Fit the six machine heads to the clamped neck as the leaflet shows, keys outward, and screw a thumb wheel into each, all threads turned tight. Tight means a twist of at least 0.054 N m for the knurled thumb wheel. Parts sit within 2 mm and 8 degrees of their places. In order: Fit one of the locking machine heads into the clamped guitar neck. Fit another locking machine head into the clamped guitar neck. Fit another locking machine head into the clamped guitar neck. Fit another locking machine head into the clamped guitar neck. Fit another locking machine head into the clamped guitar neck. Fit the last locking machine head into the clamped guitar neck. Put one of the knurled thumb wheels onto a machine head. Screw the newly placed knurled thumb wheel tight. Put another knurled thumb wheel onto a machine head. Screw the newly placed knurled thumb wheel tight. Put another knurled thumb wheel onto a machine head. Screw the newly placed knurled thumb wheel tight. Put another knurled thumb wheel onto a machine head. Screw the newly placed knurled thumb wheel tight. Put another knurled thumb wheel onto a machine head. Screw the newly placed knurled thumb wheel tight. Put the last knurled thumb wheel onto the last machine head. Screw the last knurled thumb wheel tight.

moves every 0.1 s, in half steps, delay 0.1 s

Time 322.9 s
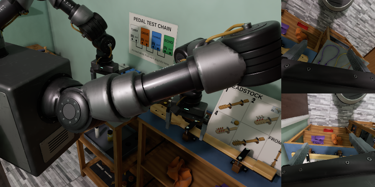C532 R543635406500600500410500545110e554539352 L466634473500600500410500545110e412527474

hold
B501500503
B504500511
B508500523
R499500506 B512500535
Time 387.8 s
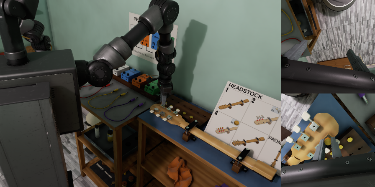C532 R537683522500600500480500598017e526554503 L381657527500600500406500467110e342550489

hold
hold
hold
R500502500
R500504502
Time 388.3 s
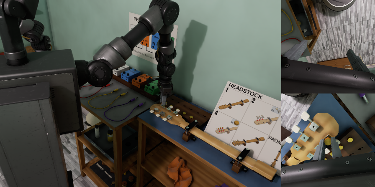C532 R537684522500600500480500598017e526554503 L381657527500600500406500467110e342550489

R500506502
R500510500
R500510500
R500508500
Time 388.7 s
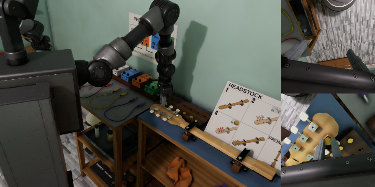C532 R537686522500600500480500598017e526556504 L380657527500600500406500467110e342550489

R500504500
hold
hold
R500504500500548500505e505504497
R500504500500598500500
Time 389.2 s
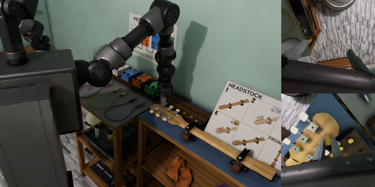C532 R537686522500600500480500598017e527556504 L380657527500600500406500467110e342550489

R500504500502626500500
R500504500502630500500e521508479
R500504500502630500500
R500504500500630500500
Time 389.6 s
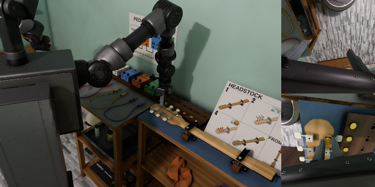C532 R537686522500600500553500585018e530557500 L380657527500600500406500467110e342550489

R500504500500628500500
R498504500500630500500e519510483
R498504500502628500500
R498504500502630500500
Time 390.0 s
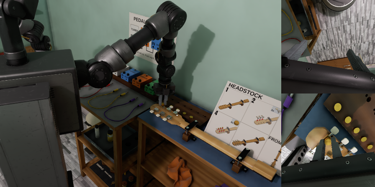C532 R537686522500600500599500511018e533558496 L380657527500600500406500467110e342550489

R498504500500630500500e517512482
R498504500500630500500
R498504500500630500500
R498504500500630500500
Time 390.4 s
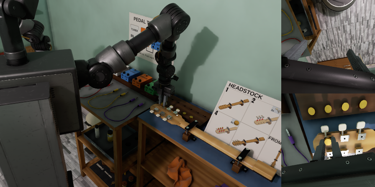C532 R537686522501600500571500429018e537560492 L380657527500600500406500467110e342550489

R498504500500630502500e514514488
R498504500500632502500
R498504500500632500500
R500504500500628500500
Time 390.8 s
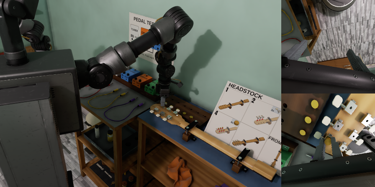C532 R537686522500600500488500401018e540563489 L380657527500600500406500467110e342550489

R500504502502630500500
R500504502502628502500e512514488
R500504502500630500500
R500504502500632500500
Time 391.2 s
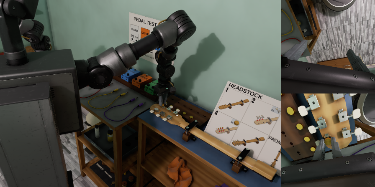C532 R537686522500600500416501446018e542565486 L380657527500600500406500467110e342550489

R500502500500632500500
R500502500502622500500
R500502500502580500500
R500502500502534500500
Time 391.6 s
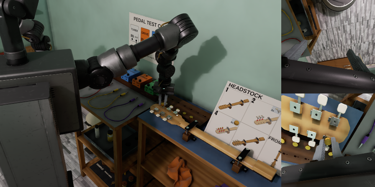C532 R537686522500600500405500531018e544568484 L380657527500600500406500467110e342550489

R500502500500508500500
hold
hold
R500502500500500500510
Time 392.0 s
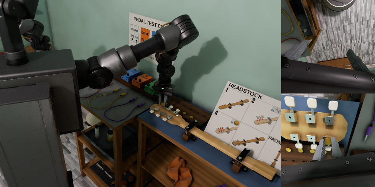C532 R537686522500600500411500545018e545569483 L380657527500600500406500467110e342550489

hold
hold
hold
hold
R498500500
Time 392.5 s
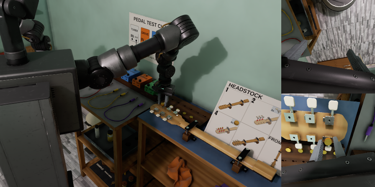C532 R537686523500600500411500545028e545569483 L381657527500600500406500467110e342550489

R498500500500472500500
R498500500500424500500e490488511
R500498500500388500500
R500498500500374500500
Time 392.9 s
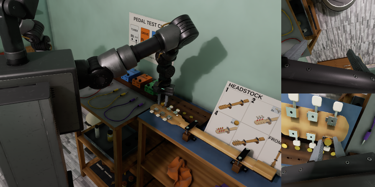C532 R537686522500600500403500525028e544568484 L381657527500600500406500467110e342550489

R500498500500372500500
R500500498500372500500
R498500498500372500500e488486516
R498500500500372500500
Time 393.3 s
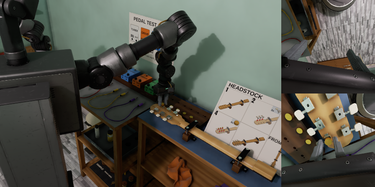C532 R537686523500600500420500440028e542565486 L380657527500600500406500467110e342550489

R500498500500374500500
R500498500500372500500
R500498500500372500500e483486518
R500500498500372500500
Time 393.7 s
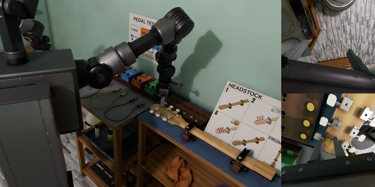C532 R537686523500600500497500400028e540563489 L380657527500600500406500467110e342550489

R500500500500372500500
R498500500500372500500
R498498500500372500500e483488520
R500498498500370500500
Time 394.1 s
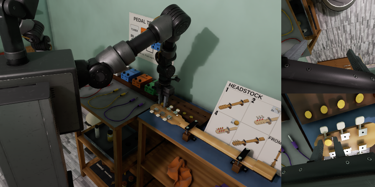C532 R537686523500600500576500435028e537561493 L380657527500600500406500467110e342550489

R500498500500372500500
R500500500500372500500e481490519
R500500500500372500500
R500500498500372500500
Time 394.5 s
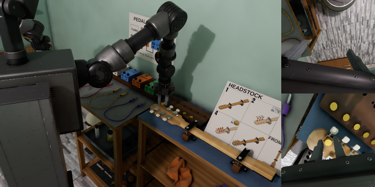C532 R537686523500600500598500519028e533558497 L381657527500600500406500467110e342550489

R498498498500372500500
R498498498500372500500e481492521
R500500500500372502495
R500500500500372502500
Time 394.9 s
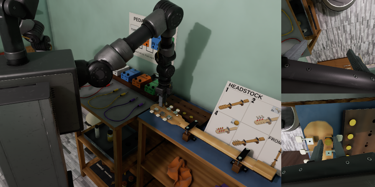C532 R537686522501600500546500589028e529557501 L381657527500600500406500467110e342550489

R500500500500398500500
R498498500500446500495
R500498500500484500500
R500498500500498500495
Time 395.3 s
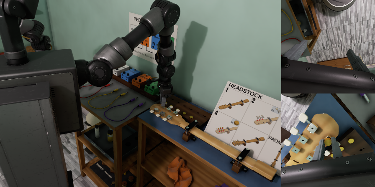C532 R537686522500600500481500598019e527556504 L381657527500600500406500467110e342550489

hold
hold
hold
R500500500500550500500e503502496
R500502500500600500500
